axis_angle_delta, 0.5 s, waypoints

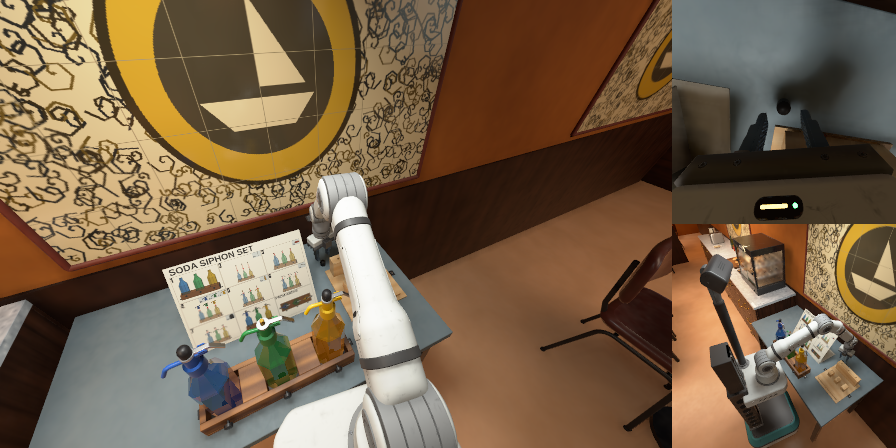R 701 -18 802, 0 0 -100, 41 -91 0, 44. Base. Camera 6 126 1578, 73 -21 -65, -28 -96 0

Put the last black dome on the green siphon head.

position: -0.2 0.1 -4.4; rotation: 0.01 -0.35 -0.93 0.5
base: 0.0 0.0 0.0
